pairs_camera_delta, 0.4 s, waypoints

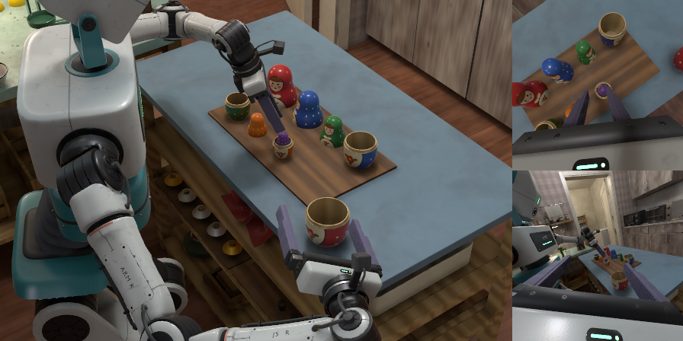R 109 88 1327, -15 -59 80, 92 20 32, 128. L 52 -120 1845, 40 67 62, 10 64 -76, 42. Camera 1214, -3 -76 -65

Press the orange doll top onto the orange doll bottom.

R: position x=+0 y=+0 z=+0 | L: position x=-52 y=-38 z=+73 rotation rx=-1.5 ry=-18.0 rz=-10.8 grip=+11
